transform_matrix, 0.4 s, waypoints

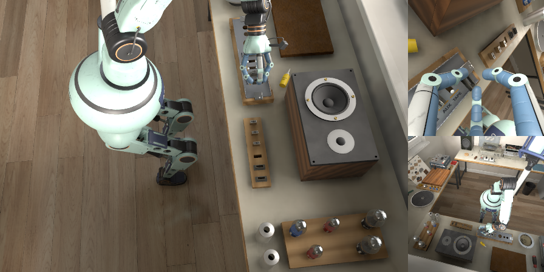R 376 -83 96, -1 -69 -72, -88 -34 33, 30, tips 0 -23 146, 17 11 145, -21 14 146. Base. Camera 135 -799 1202, 3 43 -90, 99 -11 -2
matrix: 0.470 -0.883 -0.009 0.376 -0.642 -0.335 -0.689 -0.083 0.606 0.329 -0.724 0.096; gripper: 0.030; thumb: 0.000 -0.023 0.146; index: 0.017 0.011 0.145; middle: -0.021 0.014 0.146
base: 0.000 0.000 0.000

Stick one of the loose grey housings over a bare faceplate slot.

matrix: 0.467 -0.884 -0.010 0.380 -0.648 -0.335 -0.684 -0.053 0.601 0.326 -0.730 0.062; gripper: 0.015; thumb: 0.000 -0.022 0.146; index: 0.018 0.011 0.145; middle: -0.017 0.010 0.145
